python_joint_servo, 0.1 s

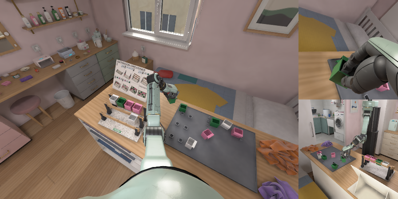R joints -20 41 73 -41 -98 63, 765 106 180, 5 -7 -100, 57 -81 9, 0, tips 19 48 148, 30 64 150, 9 66 149, -13 51 67. Torso joints 714. Base. Camera 105 28 845, 64 24 -73, 35 -94 0
arm.servo_j([-0.346, 0.715, 1.266, -0.710, -1.702, 1.105])
arm.gripper.move(0.000)
arm.move_thumb(0.019, 0.048, 0.148)
arm.move_index(0.030, 0.064, 0.150)
arm.move_middle(0.009, 0.066, 0.149)
arm.move_ring(-0.013, 0.051, 0.067)
torso.move(0.714)
base.move(0.000, 0.000, 0.000)

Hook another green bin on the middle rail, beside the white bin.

arm.servo_j([-0.417, 0.708, 1.329, -0.698, -1.732, 1.053])
arm.move_thumb(0.021, 0.061, 0.144)
arm.move_index(0.029, 0.057, 0.148)
arm.move_middle(0.008, 0.060, 0.147)
